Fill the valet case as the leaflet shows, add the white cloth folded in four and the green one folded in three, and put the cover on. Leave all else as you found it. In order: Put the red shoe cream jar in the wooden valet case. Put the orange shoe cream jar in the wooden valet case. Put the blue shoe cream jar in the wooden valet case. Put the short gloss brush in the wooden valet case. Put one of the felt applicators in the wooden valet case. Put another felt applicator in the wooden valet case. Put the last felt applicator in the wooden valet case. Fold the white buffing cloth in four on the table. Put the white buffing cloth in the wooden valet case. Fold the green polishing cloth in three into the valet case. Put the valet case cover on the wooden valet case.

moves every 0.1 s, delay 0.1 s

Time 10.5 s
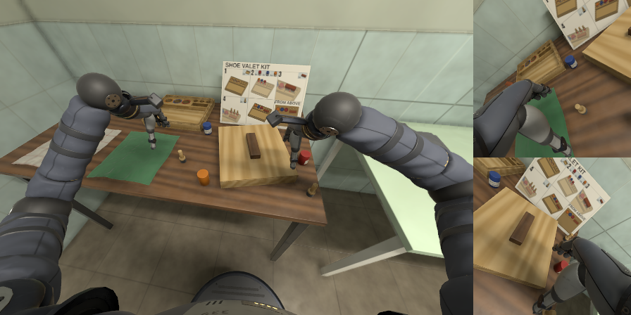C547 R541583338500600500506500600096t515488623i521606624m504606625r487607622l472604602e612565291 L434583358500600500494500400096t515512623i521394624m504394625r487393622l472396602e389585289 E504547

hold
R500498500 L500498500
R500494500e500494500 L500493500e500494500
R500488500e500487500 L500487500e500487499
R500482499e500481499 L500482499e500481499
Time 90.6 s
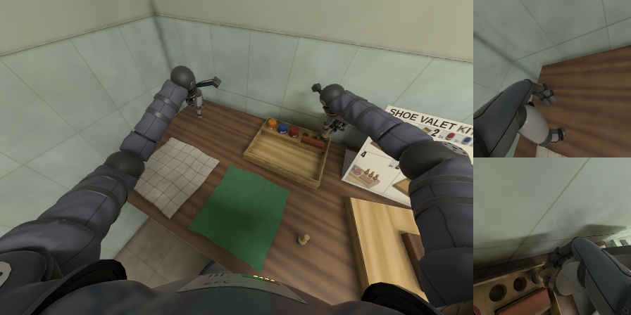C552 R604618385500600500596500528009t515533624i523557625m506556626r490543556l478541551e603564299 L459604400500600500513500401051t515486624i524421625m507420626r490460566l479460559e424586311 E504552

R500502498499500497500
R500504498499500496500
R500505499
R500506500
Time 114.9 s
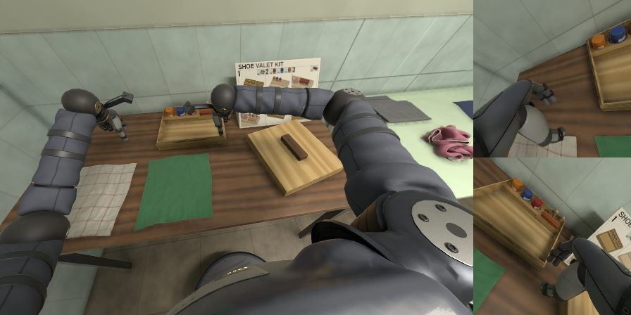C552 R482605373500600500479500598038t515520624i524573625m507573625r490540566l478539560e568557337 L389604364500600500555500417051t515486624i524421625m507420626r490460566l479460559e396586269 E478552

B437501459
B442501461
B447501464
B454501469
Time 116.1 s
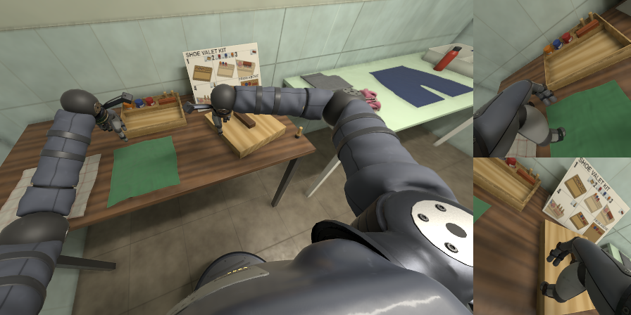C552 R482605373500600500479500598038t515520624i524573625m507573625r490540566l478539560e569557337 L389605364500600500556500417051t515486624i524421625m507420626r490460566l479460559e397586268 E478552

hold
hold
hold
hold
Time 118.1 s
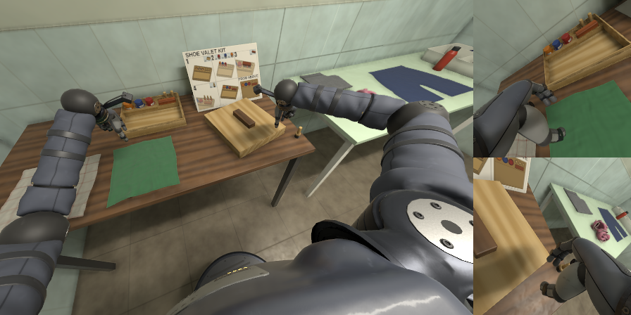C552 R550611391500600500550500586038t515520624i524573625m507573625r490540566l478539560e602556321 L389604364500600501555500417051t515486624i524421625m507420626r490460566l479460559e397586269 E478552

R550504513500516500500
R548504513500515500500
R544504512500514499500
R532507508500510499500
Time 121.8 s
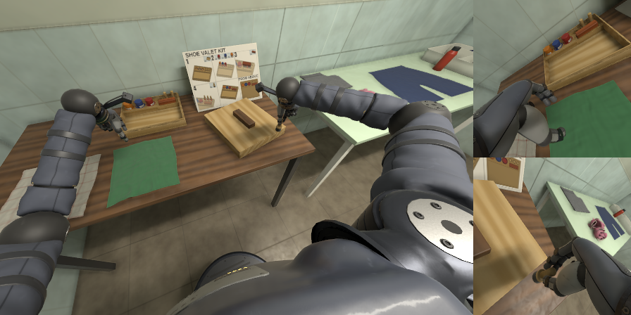C552 R547609390500600500547500588009t515532624i524555625m506556625r490540560l479540554e602556322 L389605364500600500555500417051t515486624i524421625m507420626r490460566l479460559e397586269 E478552

R451486487500484500500
R452486487500484500500t500508498l500501499
R451486487500484501500e478494514
R451486487500485501500m500497498r500501499l500501499
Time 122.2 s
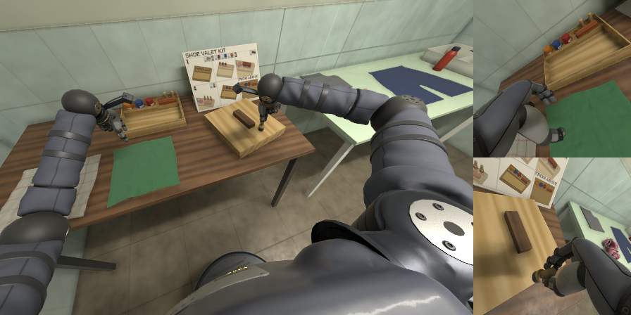C552 R523602384500600500522500597009t515532624i524555625m506556625r490541558l478541552e591555329 L389605364500600500555500417051t515486624i524421625m507420626r490460566l479460559e397586269 E478552

R451486487500485500500
R452486487500484500500
R452486487500484501500
R454486487500485501500
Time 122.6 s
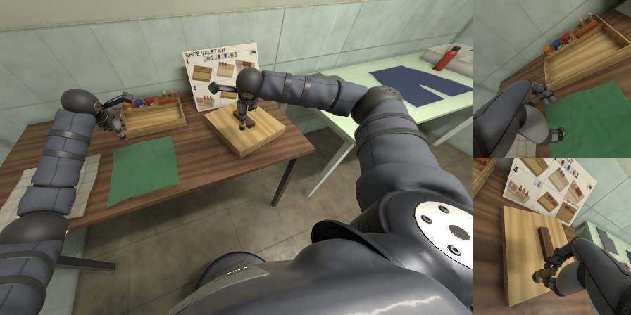C552 R501595378500600500499500600009t515532624i524555625m506556625r490542557l478541551e579553335 L389604364500600500555500417051t515486624i524421625m507420626r490460566l479460559e397586269 E478552

R458488488500487500500e473494509
R467491491500490500500e477492507
R477493494500493500500
R489496497500496500500
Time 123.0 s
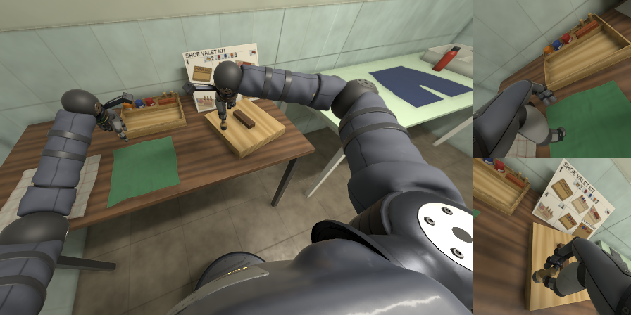C552 R485590373500600500481500598009t515532624i524555625m506556625r490542557l478541551e569550338 L389604364500600500556500417051t515486624i524421625m507420626r490460566l479460559e397586269 E478552

R497498499
R501500500500500501500
hold
R500500500
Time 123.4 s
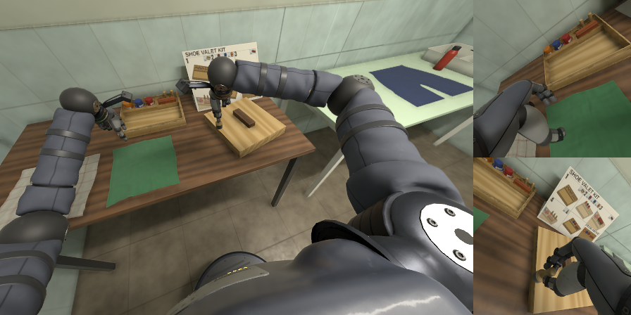C552 R483589373500600500478500598009t515532624i524555625m506556625r490542557l478541551e568550338 L389604364500600501555500417051t515486624i524421625m507420626r490460566l479460559e397586269 E478552

B505500505
B514500513
B525501524
R497502503 L497503502 B535501534
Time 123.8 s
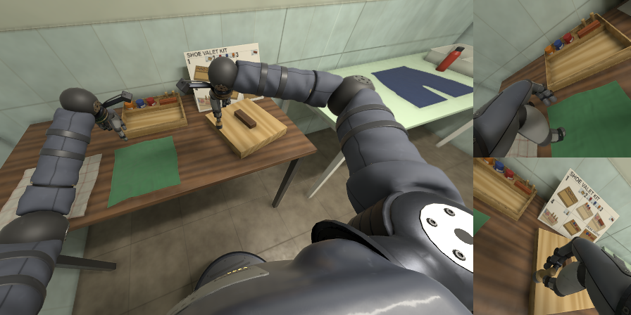C552 R482589373500600501479499598009t515532624i524555625m506556625r490542557l478541551e568550339 L389603365500600501555501417051t515486624i524421625m507420626r490460566l479460559e396586270 E478552

B543502542
R497501501 B550502548
B556503553
L499500500 B561503557
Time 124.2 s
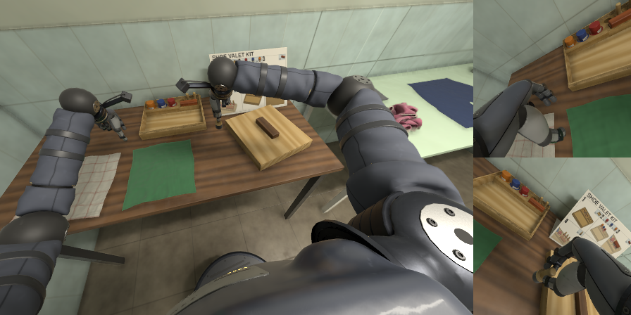C552 R482589373500600500479500598009t515532624i524555625m506556625r490542557l478541551e564550343 L388604364500600501556501417051t515486624i524421625m507420626r490460566l479460559e394586270 E478552

B565504560
B566504561
B566504561
B564504559
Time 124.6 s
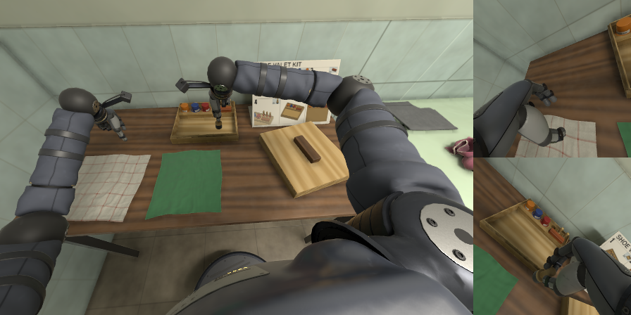C552 R482590373500600500479500598009t515532624i524555625m506556625r490542557l478541551e564550342 L388604364500600500556500417051t515486624i524421625m507420626r490460566l479460559e394586269 E478552

L500499498 B561504556
B556503550
B550503544
B543502538
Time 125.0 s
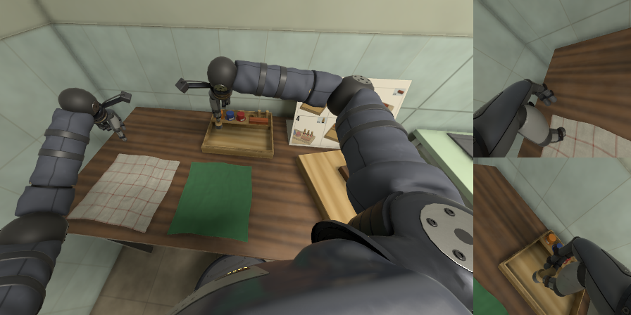C552 R482590373500600500479500598009t515532624i524555625m506556625r490542557l478541551e565550341 L388604364500600500555500417051t515486624i524421625m507420626r490460566l479460559e395586269 E478552

B534502530
L502498499 B524501521
B514501512
R504498498 L504497499
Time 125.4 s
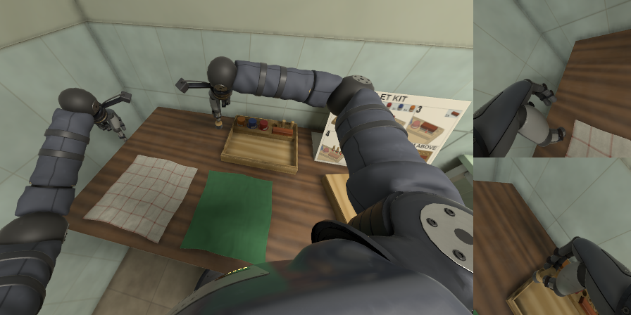C552 R483590373500600500479500598009t515532624i524555625m506556625r490542557l478541551e568550338 L389604364500600500555500417051t515486624i524421625m507420626r490460566l479460559e397586269 E478552

hold
R502499498
hold
hold
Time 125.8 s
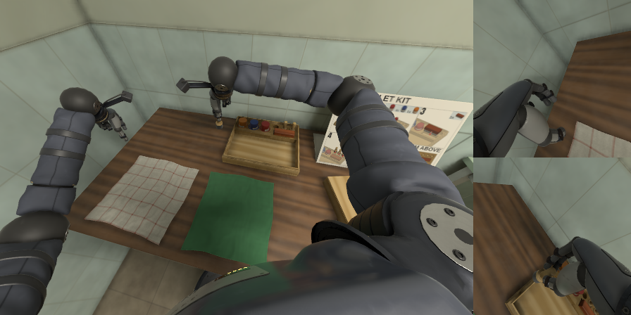C552 R483589373500600500479500598009t515532624i524555625m506556625r490542557l478541551e568550338 L389603365500600501555501417051t515486624i524421625m507420626r490460566l479460559e396586269 E478552

hold
hold
hold
R507501503500504500500
